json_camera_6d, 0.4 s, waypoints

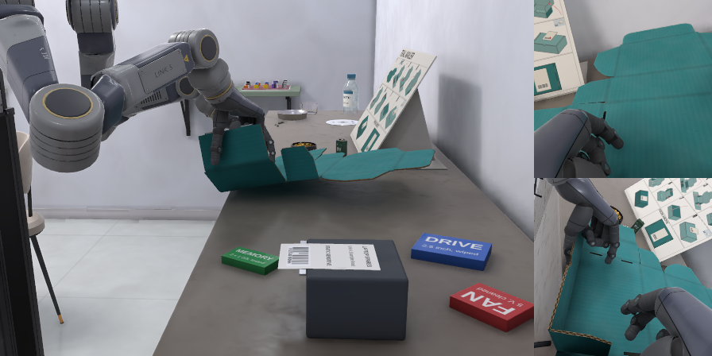R -59 -49 1133, 2 96 28, 65 -23 73, 88, tips 14 -13 122, 24 104 125, 6 77 125, -10 40 66, -21 39 59. L -32 -40 1319, 14 97 -20, -99 14 -3, 40, tips 18 -11 125, 15 -90 126, 6 -43 74, -9 -40 67, -22 -38 60. Base. Camera 342, -1 -97 -26
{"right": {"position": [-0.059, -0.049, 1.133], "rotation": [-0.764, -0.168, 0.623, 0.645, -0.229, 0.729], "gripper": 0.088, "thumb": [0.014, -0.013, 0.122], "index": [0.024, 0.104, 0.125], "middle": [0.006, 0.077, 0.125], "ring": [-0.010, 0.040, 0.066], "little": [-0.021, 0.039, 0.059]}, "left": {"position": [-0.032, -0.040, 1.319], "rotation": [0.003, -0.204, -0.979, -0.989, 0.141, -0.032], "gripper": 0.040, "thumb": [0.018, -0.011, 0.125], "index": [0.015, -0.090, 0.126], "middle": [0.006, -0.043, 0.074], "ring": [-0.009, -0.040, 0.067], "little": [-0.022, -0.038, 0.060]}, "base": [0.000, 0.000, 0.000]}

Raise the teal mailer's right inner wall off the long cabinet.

{"right": {"position": [-0.078, -0.047, 1.118], "rotation": [-0.822, -0.138, 0.553, 0.569, -0.260, 0.780], "gripper": 0.084, "thumb": [0.015, -0.012, 0.123], "index": [0.024, 0.104, 0.125], "middle": [0.006, 0.069, 0.125], "ring": [-0.010, 0.040, 0.066], "little": [-0.021, 0.039, 0.060]}, "left": {"position": [-0.031, -0.040, 1.319], "rotation": [0.020, -0.219, -0.975, -0.989, 0.139, -0.051], "gripper": 0.040, "thumb": [0.023, -0.011, 0.125], "index": [0.015, -0.090, 0.126], "middle": [0.006, -0.043, 0.075], "ring": [-0.009, -0.040, 0.067], "little": [-0.025, -0.037, 0.061]}, "base": [0.000, 0.000, 0.000]}
